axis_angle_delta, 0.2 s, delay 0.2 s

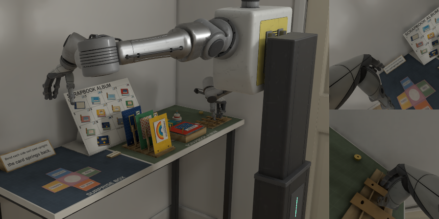R 531 -594 22, 0 0 -100, 2 -100 0, 33, tips 15 26 134, 26 75 135, 7 76 135, -11 43 71. L 574 419 339, 0 0 -100, -100 0 0, 104, tips 9 10 133, 25 -112 135, 6 -113 135, -11 -113 131. Base. Camera -681 1415 766, 59 -75 -29, -79 -62 0

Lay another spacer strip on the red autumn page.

right position: 0.1 0.0 -0.1; rotation: -0.78 -0.61 0.15 0.2; gripper: 2.4; thumb: 0.1 0.5 0.0; index: 0.0 -0.5 0.0; middle: 0.0 -0.5 0.0; ring: 0.0 0.0 0.0
left position: 0.0 0.0 0.0; rotation: -0.98 -0.17 -0.03 0.1
base: 0.0 0.0 0.0
